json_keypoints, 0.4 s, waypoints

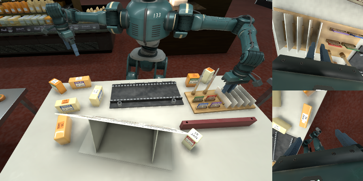R 300 -422 233, 0 1 -100, -56 -83 -1, 110. L 339 499 92, -1 1 -100, 28 -96 -1, 18. Base. Camera 894 108 595, -67 -15 -73, -20 98 -2
{"right": {"points": [299.8, -423.1, 352.9, 335.9, -367.8, 233.5, 263.3, -475.6, 232.3]}, "left": {"points": [339.7, 497.7, 212.1, 344.1, 480.6, 91.9, 333.6, 516.7, 92.2]}, "base": [0.0, 0.0, 0.000]}

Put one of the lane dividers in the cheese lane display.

{"left": {"points": [339.8, 499.1, 169.3, 345.6, 481.4, 49.2, 334.8, 517.5, 49.3]}, "base": [-0.2, -0.2, 0.000]}
